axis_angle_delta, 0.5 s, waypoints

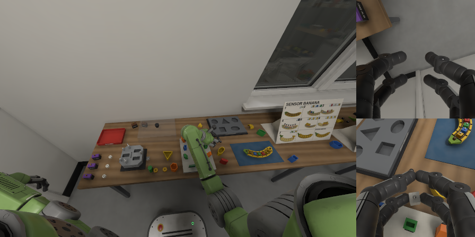R 512 -280 112, 23 -73 -65, -95 -30 0, 0, tips 18 -6 146, 18 7 146, -18 12 146, -18 -16 146. L 292 601 142, 0 0 -100, -93 38 0, 24, tips 18 20 147, 18 -20 147, -18 -20 146, -18 20 147. Base. Camera 112 -6 746, 68 -7 -73, -10 -100 0

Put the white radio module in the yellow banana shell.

right position: 1.1 -16.5 -0.1; rotation: -0.06 -0.03 -1.00 4.0; gripper: 0.0; thumb: 0.0 0.2 -0.1; index: 0.0 -0.3 -0.1; middle: 0.0 -0.5 -0.1; ring: 0.0 0.5 -0.2
left position: 0.0 0.0 0.0; rotation: 0.99 0.17 -0.01 0.1; gripper: 2.5; thumb: 0.0 0.0 0.0; index: 0.0 0.0 0.0; middle: 0.0 0.0 0.0; ring: 0.0 0.0 0.0
base: 0.0 0.0 0.0
